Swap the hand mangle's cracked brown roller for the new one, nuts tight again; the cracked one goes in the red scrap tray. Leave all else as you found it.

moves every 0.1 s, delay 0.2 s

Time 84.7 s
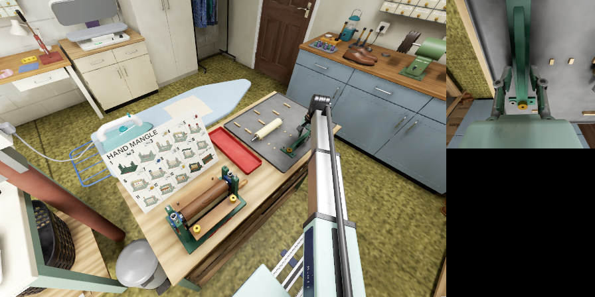C550 R610682426500600500434500575038e603624402 E550550

R438463457500519500500
R433466453500523500500
R432467452500527500500
R432469452500528500500
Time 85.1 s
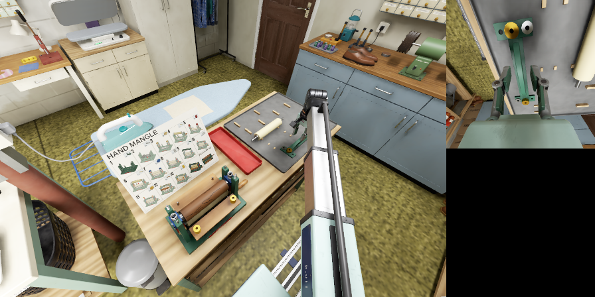C550 R598670418500600500442500581038e590613392 E550550

R432468452500529500500
R432469452500529501500
R432468452500529501500
R432468452499529501500
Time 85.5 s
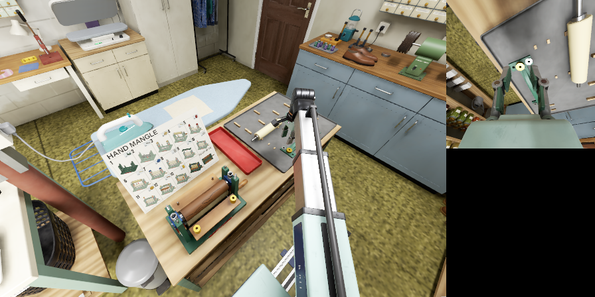C550 R574658400501600501472500596038e570604376 E550550

R432468453499529500500
R432468453499529500500
R432468452500529500500
R432469452500529501500
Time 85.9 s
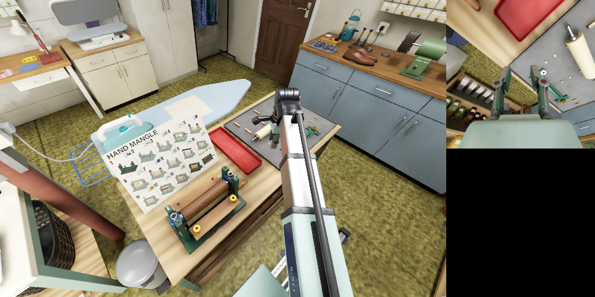C550 R552648385500600500504500600038e551595360 E550550

R433470453500529501500
R435472455500529501500
R439476458500529501500
R444481461499529501500
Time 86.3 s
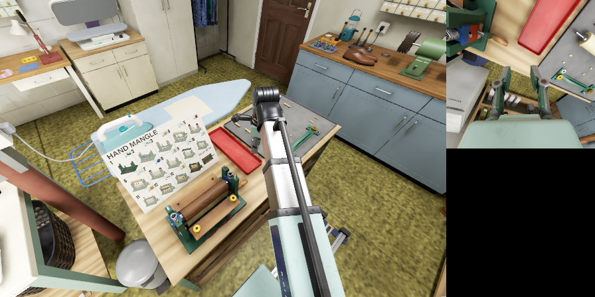C550 R530638370501600501536499593038e532587345 E550550

R451488466499526501500
R458496471499523501500
R469505479500517500500
R478512485500512500500
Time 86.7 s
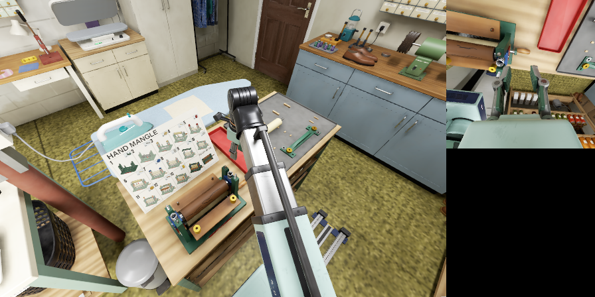C550 R511631356500600500563499577038e516582333 E550550

R488515492
R495513496
R499508499500501501500
hold
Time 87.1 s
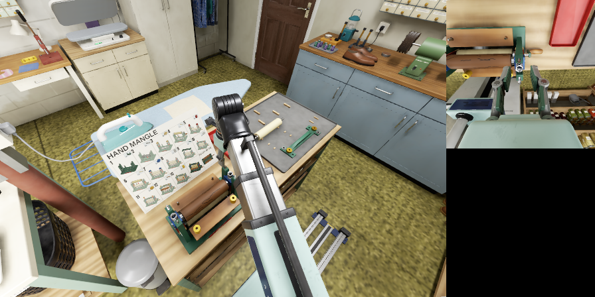C550 R502633350501600500575499566038e509584328 E550550

hold
hold
R500508500
R499517500
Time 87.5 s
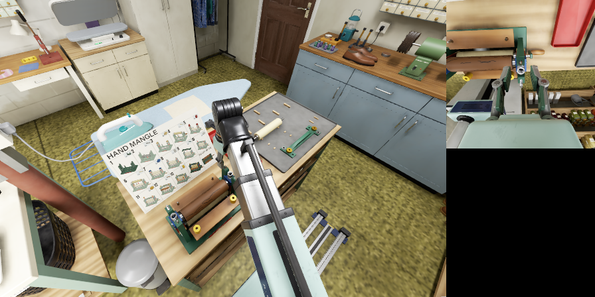C550 R502635350500600500576500565038e509586327 E550550

R499529500
R499536501
R500536500
R500532500
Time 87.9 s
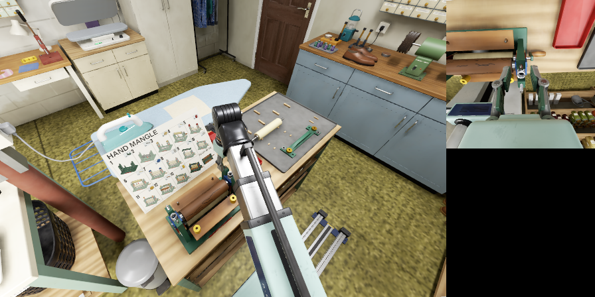C550 R502641350500600500576500565038e509589327 E550550

R500524500
R500516500
R500509500
hold
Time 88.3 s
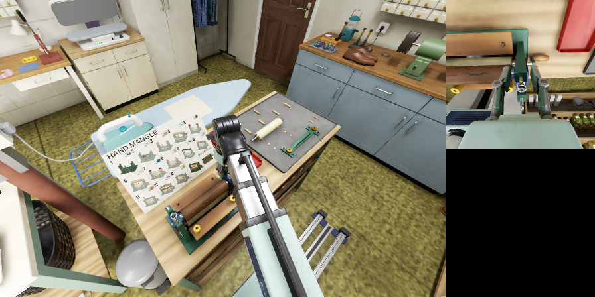C550 R502651350500600500576500565038e509599327 E550550

hold
R500500500500500500472
R500500500
hold
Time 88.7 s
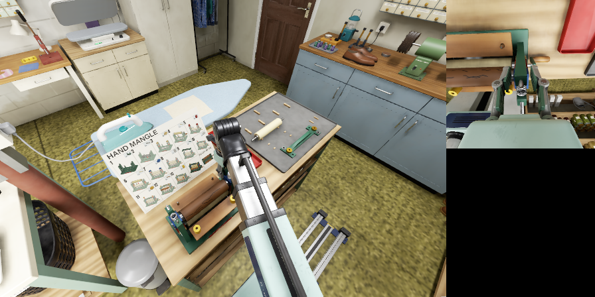C550 R502653350500600500576500565038e509600327 E550550

hold
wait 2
R500493500
R500485500
R500472500
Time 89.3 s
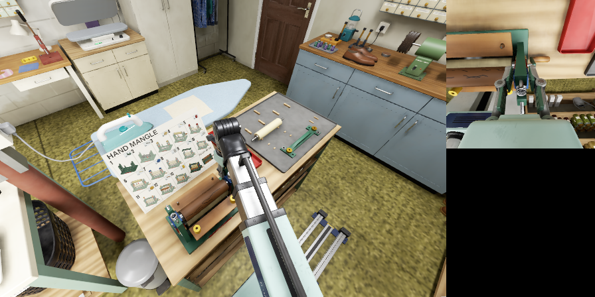C550 R502653350500600500576500565030e509600327 E550550

R500462500
R500455500
R501454501
R504456505
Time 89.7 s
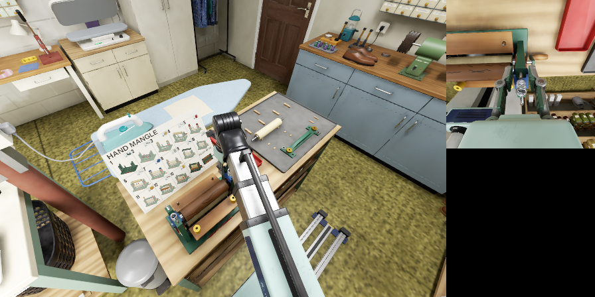C550 R502647350500600501576500565030e509594327 E550550

R509461511
R520472526
R531486542
R541504554
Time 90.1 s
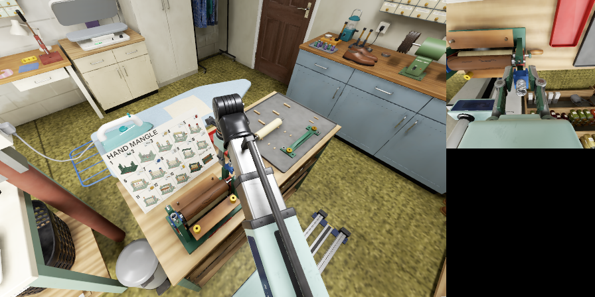C550 R503631351500600501576500566030e510582329 E550550

R546519561
R547530561
R546538561
R545542560
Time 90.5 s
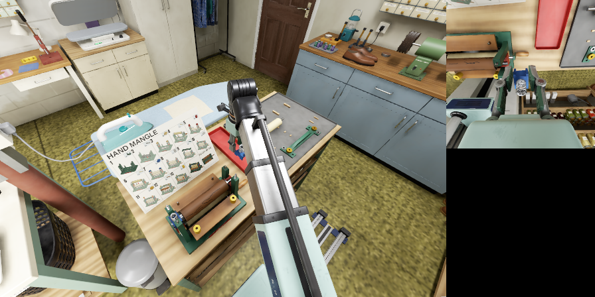C550 R514630366499600500576501565030e519580343 E550550

R544543559
R543542557
R541541554
R539539551
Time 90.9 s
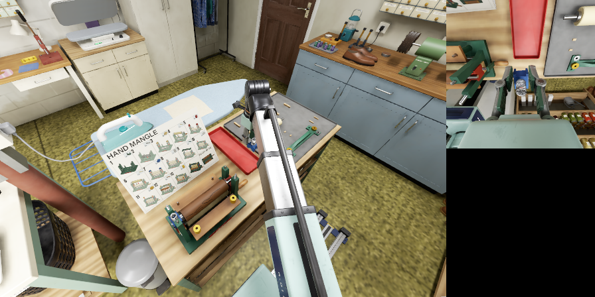C550 R529642386499600500576501565030e531591362 E550550

R536537548
R533535544
R530534539
R525534533
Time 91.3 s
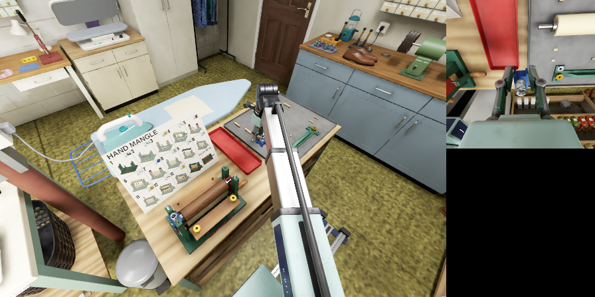C550 R540654401499600500576500565030e542602378 E550550

R520535526
R513535517
R507535509
R502532503
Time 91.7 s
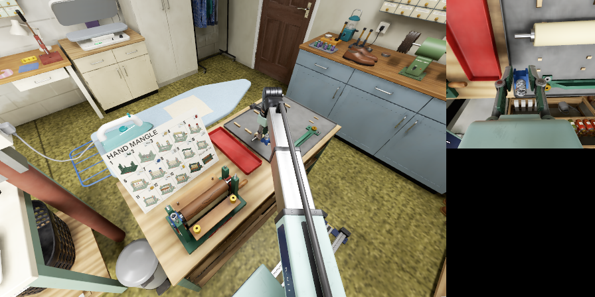C550 R550667415500600500576500565030e550611390 E550550

R500529501
R500524500
R500519500
R500513500
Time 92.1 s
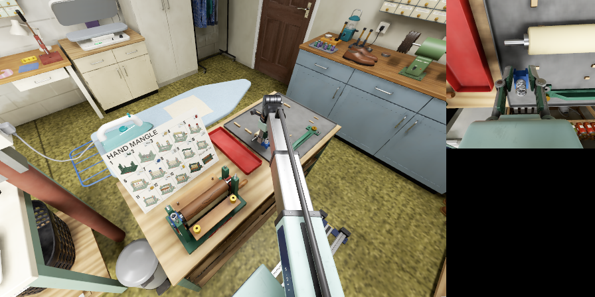C550 R552678417500600500576500565030e551621392 E550550

R500509499
hold
hold
hold
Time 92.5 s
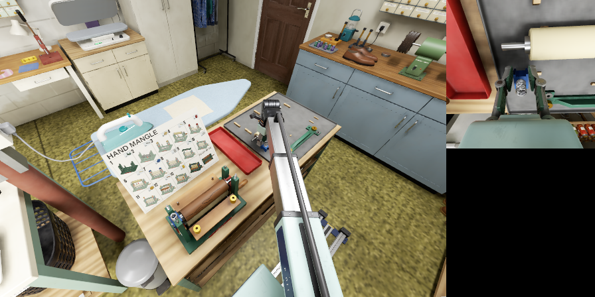C550 R552683417500600500576500565030e551625392 E550550

R500501500499500500510
R500501500499500500507
hold
hold
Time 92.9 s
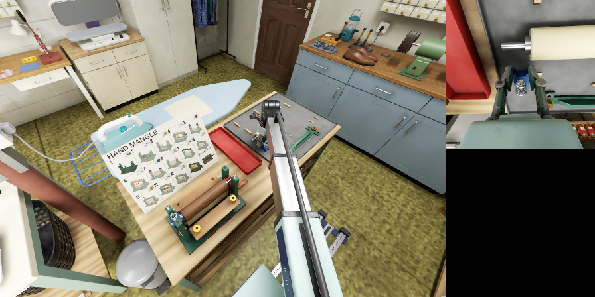C550 R552683417500600500576500565032e551626392 E550550

hold
hold
R500493500
R500484500
R498470498
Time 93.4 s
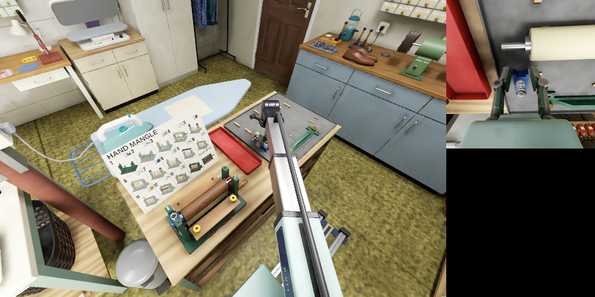C550 R552683417500600500576500565037e551626392 E550550

R494460494
R484453482
R472450470
R461451457
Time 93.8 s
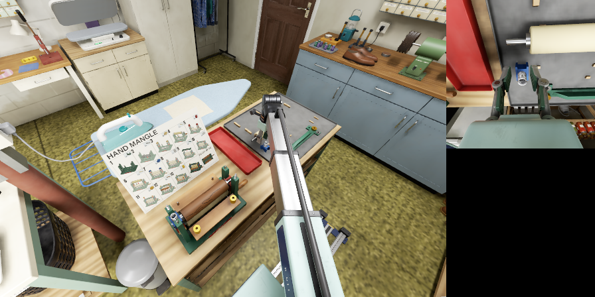C550 R551674416500600500576500565037e551619391 E550550

R455453450
R452455447
R452456446
R451456446
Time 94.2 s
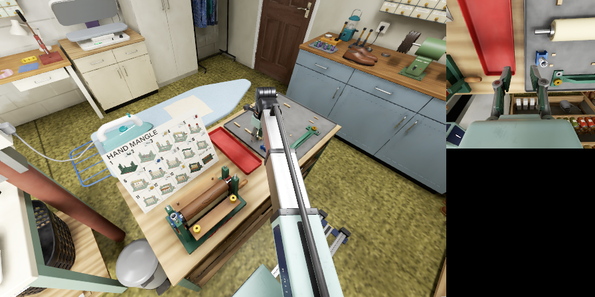C550 R539658403500600500576500565037e541605380 E550550

R451457445
R450459445
R450461444
R448466443
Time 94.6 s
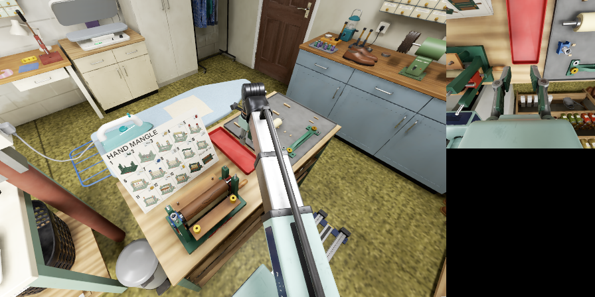C550 R525645387500600500576500565037e528593363 E550550

R446472441
R444481439
R444488437
R443494437
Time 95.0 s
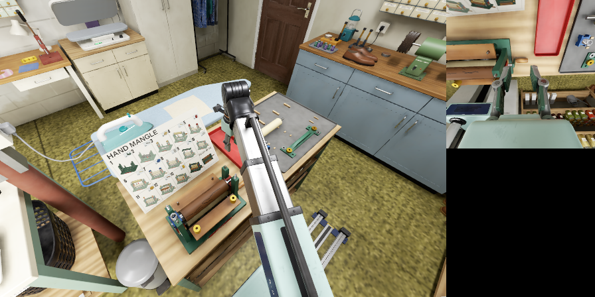C550 R509634369500600500576500565037e514584346 E550550

R443496437
R443498437
R443497437
R445498438
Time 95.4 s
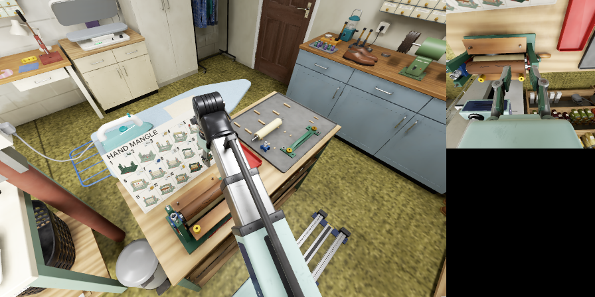C550 R488630346500600500576500565037e499581327 E550550

R447498442
R451499447
R456500452
R462503459
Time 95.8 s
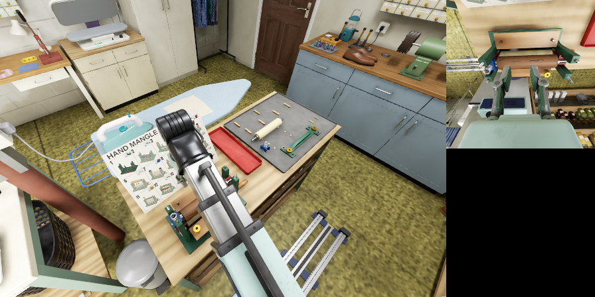C550 R472629329501600500576499565037e485581309 E550550

R468506465
R476511474
R483514482
R490514490
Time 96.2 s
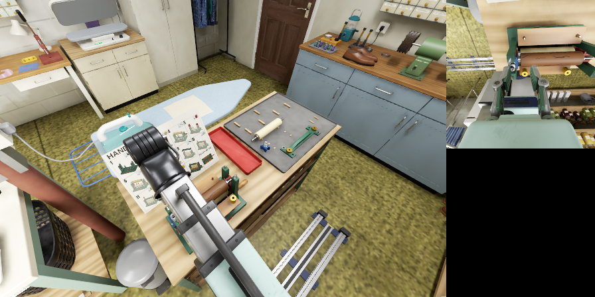C550 R458630313500600500576500565037e474582296 E550550

R495512495
hold
hold
hold
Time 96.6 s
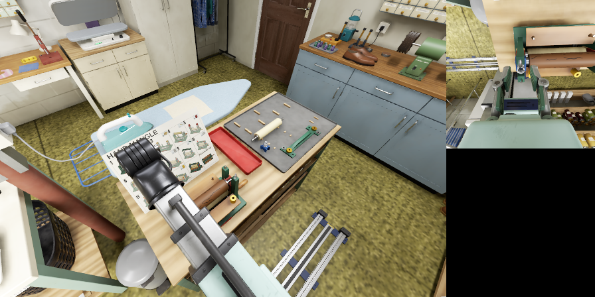C550 R455634310500600500576500565037e471585292 E550550

hold
R500508501
R500517501
R500529500
R500536500
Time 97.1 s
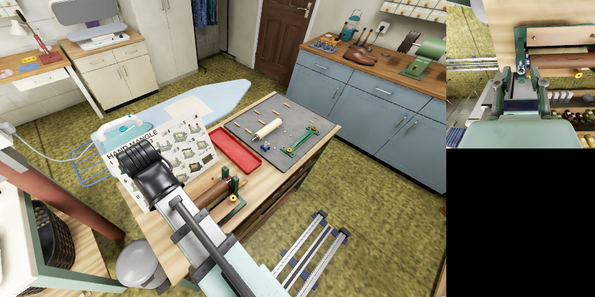C550 R454636309500600500576500565037e471586292 E550550

R500537499
R500533500501500500500
R500524500
R501516500
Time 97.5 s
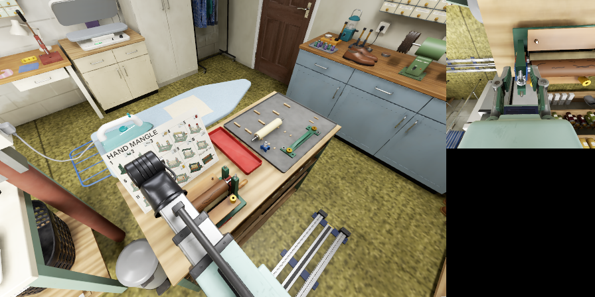C550 R454646309500600499576500565037e471595292 E550550

R500509500
hold
hold
R500500500500500500472
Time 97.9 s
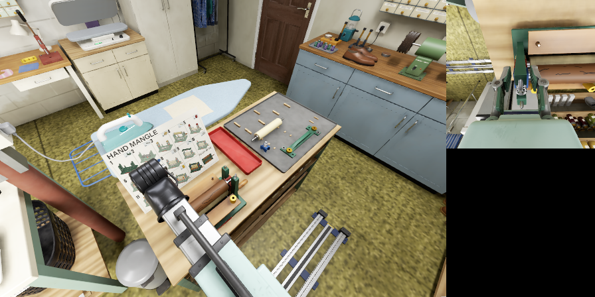C550 R455653309500600500576500565037e471601291 E550550

hold
hold
hold
hold
hold
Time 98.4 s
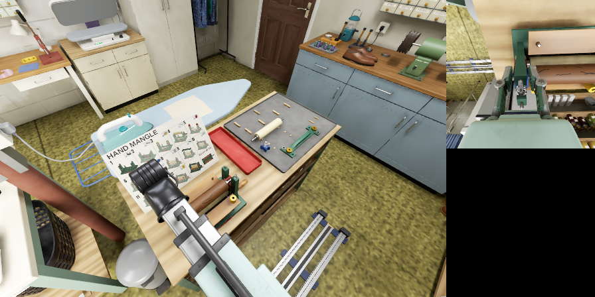C550 R455653309500600500576500565031e471601291 E550550

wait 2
R500493500
R500484500
R500471500
R500462500
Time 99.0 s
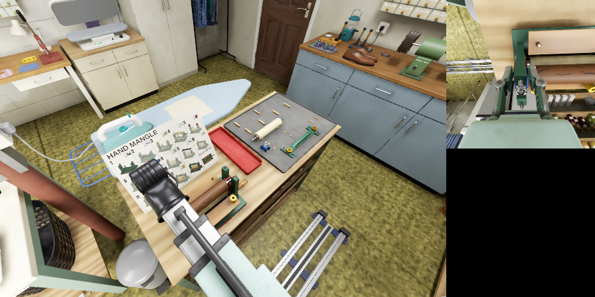C550 R455652309500600500576500565030e471601291 E550550

R500455500
R501453501
R507456505
R515463513
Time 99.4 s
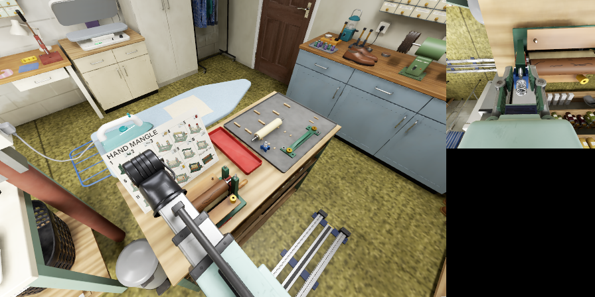C550 R455642309500600500576500565030e471592292 E550550

R530473526
R545483539
R557491550
R564496555
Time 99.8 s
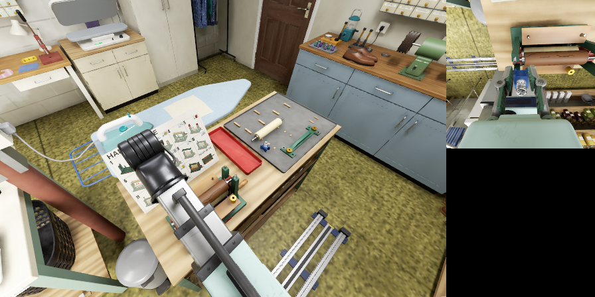C550 R457630312500600500576500566030e474581295 E550550

R566499557
R567500557
R567500558
R567501558
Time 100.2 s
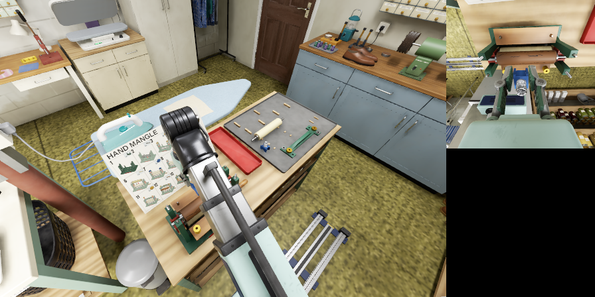C550 R475626327499600500576501565030e490579309 E550550

R567502558
R567504558
R566510557
R565517557
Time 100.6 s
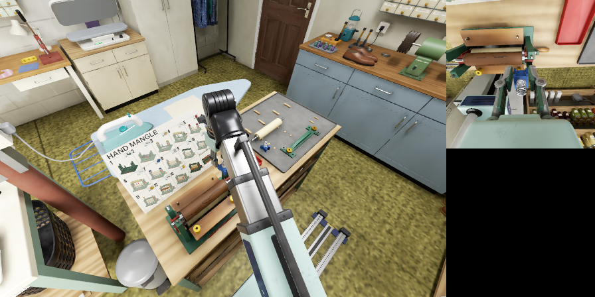C550 R499627348499600500576501565030e507578326 E550550

R563527555
R561534553
R559541552
R557544551
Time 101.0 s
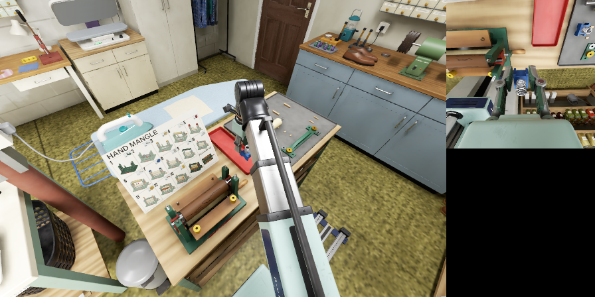C550 R520631366499600500576501565030e524582343 E550550

R556544549
R554543547
R551541544
R547539541
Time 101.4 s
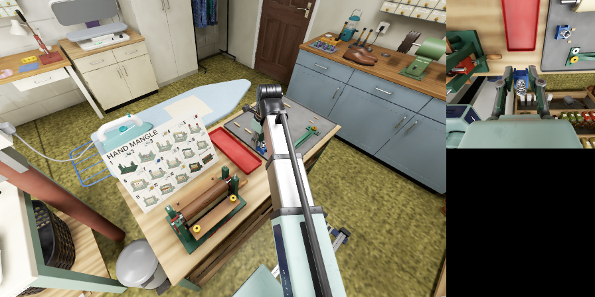C550 R539644383500600500576500565030e540592358 E550550

R543537538
R538536534
R532536528
R525537522
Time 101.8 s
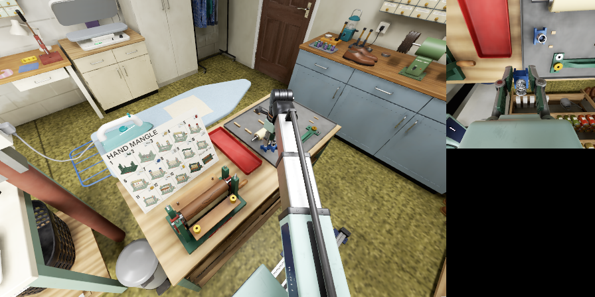C550 R553656395500600500576500565030e553603371 E550550

R516537513500500500500
R508537507
R503534502
R501530501
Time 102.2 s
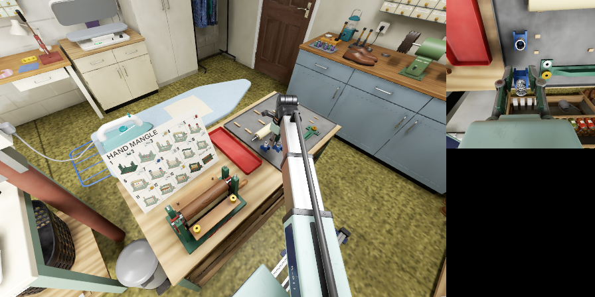C550 R564669404500600500576500565030e561613379 E550550

R500524500
R500519500
R500514500
R500509500
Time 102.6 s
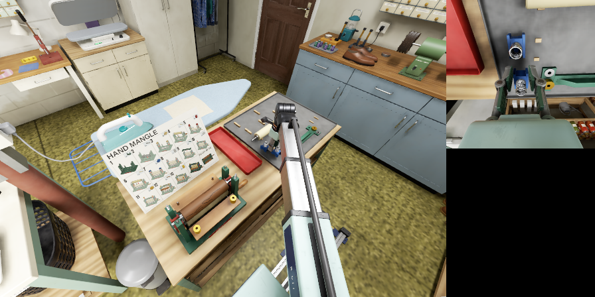C550 R565679405500600500576500566030e562622380 E550550

R500505500
hold
hold
R500501500500500500510
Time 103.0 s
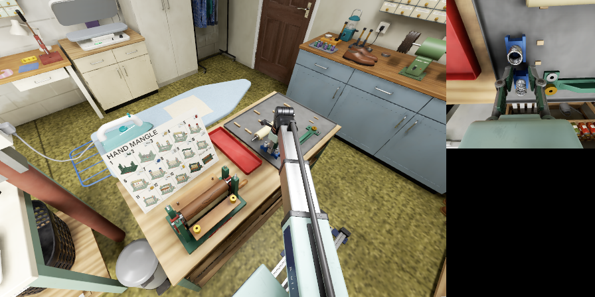C550 R564683405500600500576500566030e562626380 E550550

R500501500500500500507
hold
hold
hold
hold
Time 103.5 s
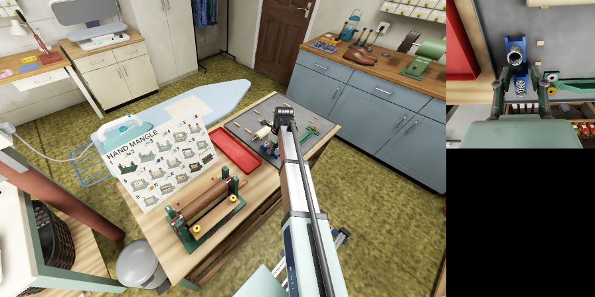C550 R564683405500600500576500566037e562626380 E550550

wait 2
R500493500
R500485500500500500528
R498471498
R494461494500501500500
R484454484500505500500
